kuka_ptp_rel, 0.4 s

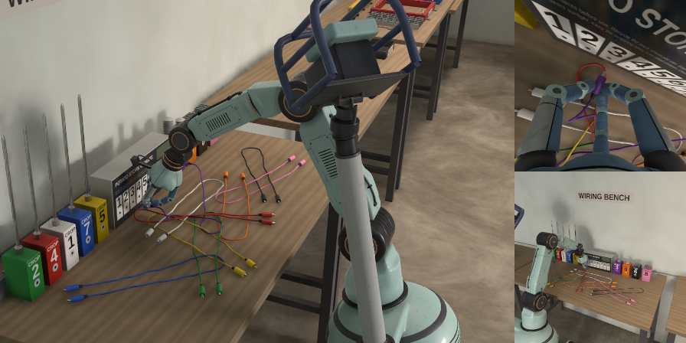R joints 0 10 100 0 29 96, 579 -4 48, 46 0 -89, -10 -99 -4, 6, tips 0 -17 146, 5 6 145, -4 6 142. Torso joints 80. Base. Camera -301 1491 1005, 32 -84 -45, -93 -37 3

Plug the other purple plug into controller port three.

PTP_REL {A1 0.03, A2 2.37, A3 -3.86, A4 0.04, A5 2.00, A6 -5.25}
GRIP(12.6)
